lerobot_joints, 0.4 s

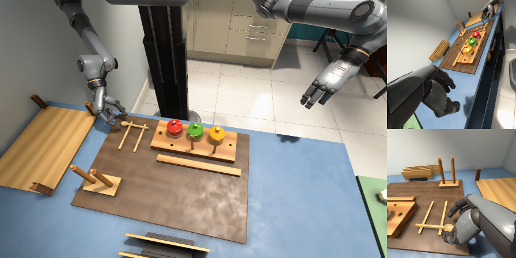R joints -30 38 -36 120 -14 -28 91, 364 -126 50, 14 63 -77, 93 -34 -10, 21, tips 17 21 123, 26 73 125, 6 44 74, -13 40 67. L joints -19 44 38 102 82 -91 -61, 355 550 189, 0 1 -100, -72 70 1, 32, tips 17 -23 123, 26 -71 124, 6 -71 124, -13 -40 66. Torso joints 814. Base. Camera 785 184 631, -55 -2 -83, -4 100 0
{"right_j1.pos": -30.2, "right_j2.pos": 37.6, "right_j3.pos": -36.5, "right_j4.pos": 119.6, "right_j5.pos": -14.0, "right_j6.pos": -28.3, "right_j7.pos": 91.2, "right_grip.pos": 22, "right_thumb_x.pos": 16.7, "right_thumb_y.pos": 20.6, "right_thumb_z.pos": 123.3, "right_index_x.pos": 25.9, "right_index_y.pos": 72.5, "right_index_z.pos": 124.6, "right_middle_x.pos": 5.6, "right_middle_y.pos": 43.5, "right_middle_z.pos": 74.4, "right_ring_x.pos": -13.1, "right_ring_y.pos": 40.0, "right_ring_z.pos": 66.5, "left_j1.pos": -18.7, "left_j2.pos": 44.1, "left_j3.pos": 37.8, "left_j4.pos": 102.3, "left_j5.pos": 82.3, "left_j6.pos": -91.1, "left_j7.pos": -60.7, "left_grip.pos": 33, "left_thumb_x.pos": 17.0, "left_thumb_y.pos": -22.8, "left_thumb_z.pos": 123.3, "left_index_x.pos": 25.7, "left_index_y.pos": -70.6, "left_index_z.pos": 124.4, "left_middle_x.pos": 5.6, "left_middle_y.pos": -71.2, "left_middle_z.pos": 124.5, "left_ring_x.pos": -13.1, "left_ring_y.pos": -40.2, "left_ring_z.pos": 66.4, "t1.pos": 814.1, "forward.pos": 0.0, "left.pos": 0.0, "turn_left.pos": 0.0}

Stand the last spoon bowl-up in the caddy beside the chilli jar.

{"right_j1.pos": -30.5, "right_j2.pos": 34.6, "right_j3.pos": -36.4, "right_j4.pos": 117.1, "right_j5.pos": -15.6, "right_j6.pos": -28.2, "right_j7.pos": 91.3, "right_grip.pos": 22, "right_thumb_x.pos": 16.5, "right_thumb_y.pos": 20.6, "right_thumb_z.pos": 124.0, "right_index_x.pos": 25.8, "right_index_y.pos": 73.1, "right_index_z.pos": 124.1, "right_middle_x.pos": 5.6, "right_middle_y.pos": 43.6, "right_middle_z.pos": 74.0, "right_ring_x.pos": -13.1, "right_ring_y.pos": 40.0, "right_ring_z.pos": 66.6, "left_j1.pos": -18.7, "left_j2.pos": 44.1, "left_j3.pos": 37.8, "left_j4.pos": 102.2, "left_j5.pos": 82.3, "left_j6.pos": -91.2, "left_j7.pos": -60.8, "left_grip.pos": 33, "left_thumb_x.pos": 17.1, "left_thumb_y.pos": -22.0, "left_thumb_z.pos": 123.8, "left_index_x.pos": 26.1, "left_index_y.pos": -70.5, "left_index_z.pos": 124.4, "left_middle_x.pos": 5.6, "left_middle_y.pos": -71.2, "left_middle_z.pos": 124.4, "left_ring_x.pos": -13.3, "left_ring_y.pos": -40.7, "left_ring_z.pos": 66.6, "t1.pos": 814.1, "forward.pos": 0.0, "left.pos": 0.0, "turn_left.pos": 0.0}
